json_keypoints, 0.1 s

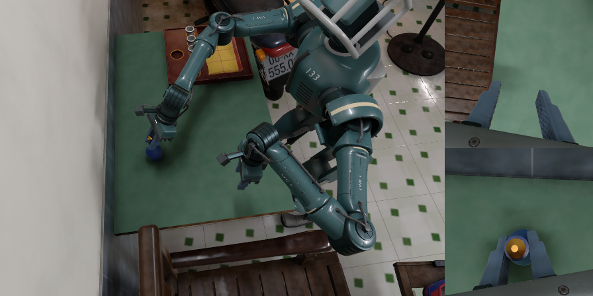R 626 95 96, 50 15 -85, 31 -95 1, 23. L 365 291 165, 20 0 -98, -8 -100 -1, 46. Base. Camera 487 718 1067, -8 -51 -86, -99 14 1
{"right": {"points": [566.3, 76.8, 198.1, 620.0, 115.2, 95.6, 633.0, 74.5, 96.1]}, "left": {"points": [340.6, 291.7, 282.3, 362.2, 258.8, 164.3, 367.1, 324.2, 165.2]}, "base": [0.0, 0.0, 0.000]}

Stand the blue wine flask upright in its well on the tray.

{"right": {"points": [562.4, 61.7, 220.6, 619.9, 88.8, 118.3, 625.8, 69.7, 118.5]}, "left": {"points": [340.4, 291.6, 282.5, 361.9, 258.7, 164.5, 366.9, 324.1, 165.4]}, "base": [0.0, -0.1, 0.000]}
